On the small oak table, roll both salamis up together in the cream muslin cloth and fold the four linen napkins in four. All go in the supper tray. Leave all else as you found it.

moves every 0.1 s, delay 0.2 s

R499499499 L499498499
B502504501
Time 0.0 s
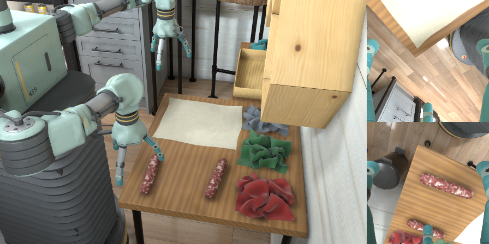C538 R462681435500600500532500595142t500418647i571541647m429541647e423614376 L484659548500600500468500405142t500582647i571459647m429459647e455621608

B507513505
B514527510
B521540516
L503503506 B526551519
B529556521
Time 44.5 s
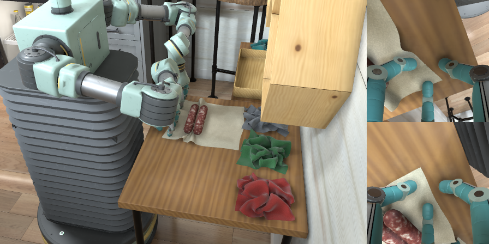C538 R484710507500600500470500595038t500473646i523514646m477514646e481636439 L493711550500600500402500521037t500527647i524487646m477487647e499647619

R499500500t500515494i483490491m518490490 L498500499t500502501i501499501m499499501
R499500500t500489505i512506506m488507506 Lt500502501i501499501m498499501
R499499500t500484507 L499499500
L499499500i503498502m496498502
Rt500491503
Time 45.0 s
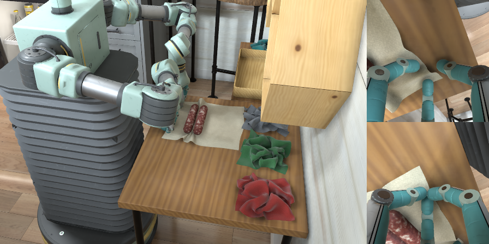C538 R484711507500600500470500595010t500485643i511506642m490505642e481636439 L493711549500600500402500521029t500524646i520489646m481489645e499647619

Rt500494501i503502501m495503501 Lm497498502
Rt500495501i502502501m496503502 Lm497498501
Rt500495501i502502501m496503502 Li503498501m497498501
Ri501502501 Lt500499500i501499501m498499501
Rt500502500i496498499m503499499 Lt500497499i497502499m503501499
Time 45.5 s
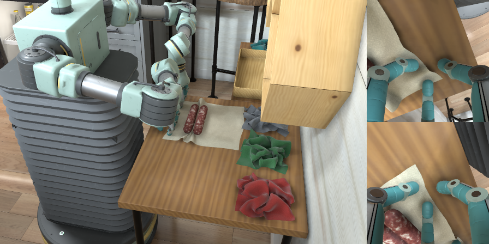C538 R484711507500600500470500595031t500476646i521512646m480511646e481636439 L493711549500600500402500521033t500525647i521488646m479488646e499647619

Rt500511496i485492493m514492493 L499500499t500490496i488507495m512507495
Rt500519492i476486487m523487487 Lt500496498i495503498m505503498
R499500500t500519491i477487486m523487486 L499500499t500490496i488507494m512507494
R499499500t500512495i486492492m514492492 Lt500501501i500500501m500500501
R498500500t500489506i512508508m489508508 L498500499t500494498i492504497m507504497
R499501500t500490506i509507507m491507507 Lt500505503i505497504m494497504
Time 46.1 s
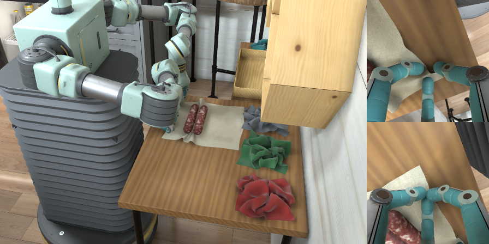C538 R484711507500600500470500595000t500490640i505502639m494502639e481636439 L493711549499600500402499521016t500518644i513492643m487492643e499648619

R499502500t500491505i509507506m491507506 L499501499t500498500i497502500m503501500
R499502500t500497503i501501502m498502502 L499501499t500503503i506497504m495497504
R499503500t500502500i495498498m504498499 L499502498t500499500i497502499m503502499
R499502500t500504499i492496497m507496497 Lt500492497i489507494m511507494
R500502500t500502499i494497497m505497498 Lt500487494i483510490m516510490
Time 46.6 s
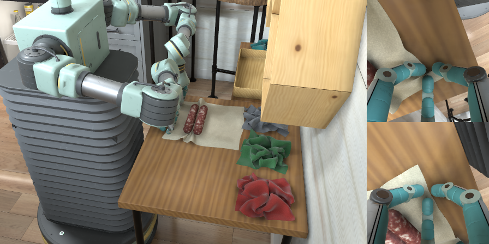C538 R484711507500600500470500595013t500485644i512507645m488507644e481636439 L493711549500600500402500521011t500516644i510494644m489493644e499648618

Rt500505498i491495495m509495495 L500500499t500489495i486508491
R499500501t500509496i488493492m512493492 L499499499t500491496i486507492m514506492
Rt500512494i484491489m516491489 L499500499t500489494i483508488m518508488
R499500501t500512494i483491488m517491488 L499500498t500489494i482508488m518508488
R499500501 Lt500489494m518508488
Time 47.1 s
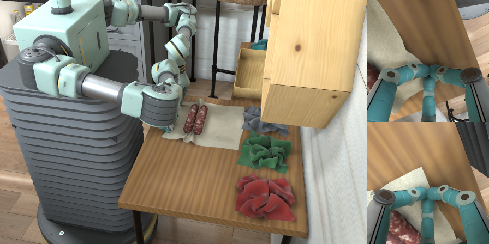C538 R484711507500600500470500595000t500490642i506503642m493503642e481637439 L493712549499600500402499521001t500510642i507498642m492498642e500648618

R499501500i483491488
R499501500i484491489m516492489 L499501499t500489494
R499499499t500495503i503502503m497503503 L499499500
Rt500502500i494497498m506498498
Rt500509495i485492490m515493490
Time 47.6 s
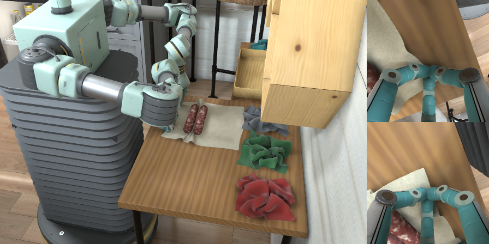C538 R484712508500600500470500595000t500492642i505502642m494502642e481637440 L493712548500600500402500521000t500508642i506499642m494499642e500648618

Rt500513493i482490487m519490487
Ri482490487
Rt500509496i486493491m514493491 Lt500491495i484507490m515507490
R499499500t500510495i484492489m516492490 L499499499t500489494i483508488m517508488
R499498500t500513493i481490486m519490486 L500497499i482509487m518508488
R500496500t500514492i480489485 L500496499t500488493m518509487
R500495499m520490485 L500493499i481509487
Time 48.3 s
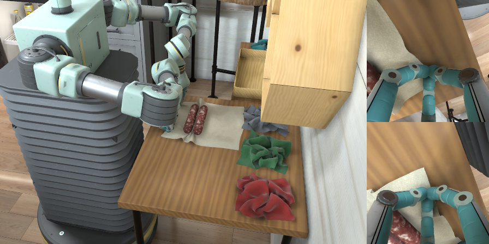C538 R484711508500600500470500595000t500492643i505502643m494502643e481637440 L493712548500600500402500521000t500508642i506498642m494498642e500648618

R500493499 L500492499
R500492499 L500491499
R500491499t500494503i504503503m496504503 L500491499i481509486m519509487
R500492500t500498503i501501503m499502503 L500492500
Rt500499503i500501503m500501503 Lm519509486
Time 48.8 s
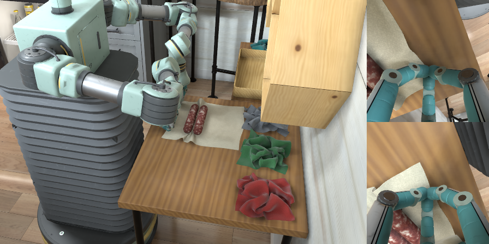C538 R484709508500600500470500595000t500492643i505502643m494502643e481636439 L493709548500600500402500521000t500508643i505499643m494499642e500647618

Rt500502501i498499501 L499497500t500487493
Rt500504500i496498500m504498500
Rt500498500i503502500m498502500
Rt500498500
Ri503502499 Lt500487492i480510485
hold
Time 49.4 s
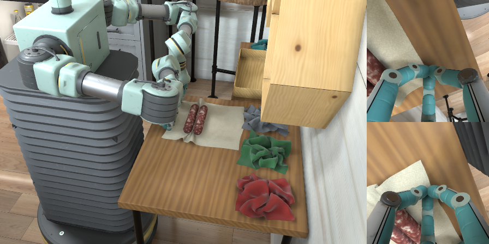C538 R485708508500600500470500595001t500491647i507504648m493504647e481634439 L494708548500600500402499521000t500507643i505498643m494498643e500646618

Rt500497500i503502500m497501500
Ri503502500m497502500
R500499499t500497500
Rm498501500
Rt500497500i503502500m497501500
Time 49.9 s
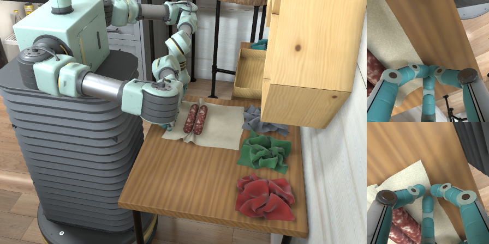C538 R485708508500600500470500595011t500486647i511507647m489507647e481634439 L493708548500600500402499521000t500507643i505498643m494498643e500646618

Rt500497500i503502500m497502500
Rt500497500
Rm498501500
Rt500497500i503501500m497501500
Rt500496500i503502500m497502500
Rt500497500
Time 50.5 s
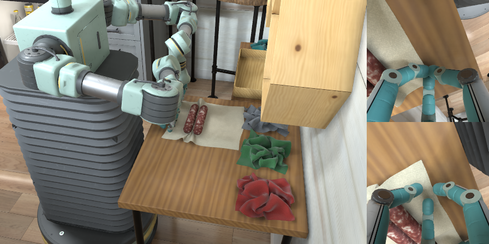C538 R485708508500600500470500595019t500482647i515509647m485509647e481634439 L493708548500600500402499521000t500507643i505498643m494498643e500646618

Rm498501500
Rt500497500i503502500m497502500
Rt500497500i503502500m497502500
Rt500497500
Ri502501500m498501500
Rt500497500i503501500m497501500
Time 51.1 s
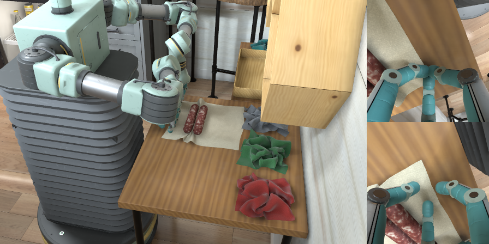C538 R485708508500600500470500595029t500477647i519511647m481511647e481634439 L493708548500600500402499521000t500507643i505498643m494498643e500646618

R500499499t500496500i503502500m497502500
Rt500497500
Ri502501500m498501500
Rt500497500i503501500m497501500
Rt500497500i503502500m497502500
Rt500497500
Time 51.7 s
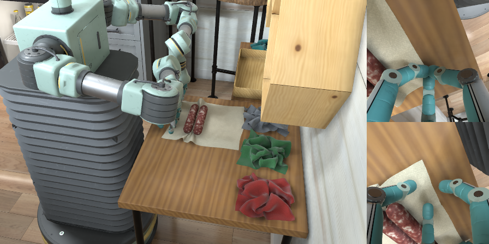C538 R485708508500600500470500595038t500473647i523514647m477514647e481634439 L493708548500600500402499521000t500507643i505498643m494498643e500646618

hold
Rt500497500i503501500m497501500
Rt500496500i503502500m497502500
Rt500497500
Ri502501500m498501500
hold
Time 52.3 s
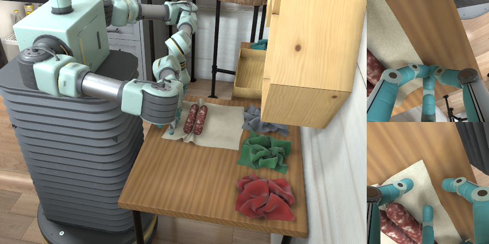C538 R485708508500600500470500595050t500467647i528516647m472516647e481634439 L493708548500600500402499521000t500507643i505498643m494498643e500646618

R500500500
R500503500
R499505500
R499506499
R499505499
R499505499
R499503500
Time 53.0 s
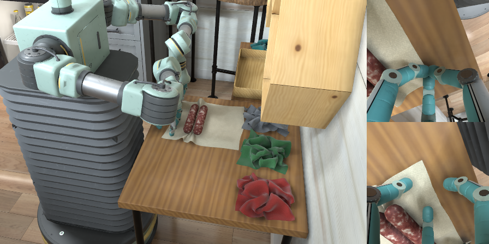C538 R485710508500600500470500595052t500466647i529517647m471517647e481635439 L493708548500600500402499521000t500507643i505498643m494498643e500646618

Rt500502500i498499500m502499500
R499502500t500507499i492495498m508495498
R500502500t500514496i483490494m517490494
R501502501t500521492i474485488m526485488
Rt500520492i476486488m524486488
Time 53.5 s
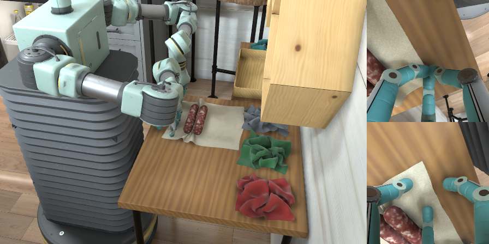C538 R485710508500600500470500595049t500468647i528516646m472516646e481636439 L493708548500600500402500521000t500507643i505498643m494498643e500646618

R501499502t500514495i485491492m515491492
Rt500504501i496498501m503498501
R501499501t500499503i500502503m500502503
R501499501i501502504m499502504
R501499501t500501502i500501503m500501503
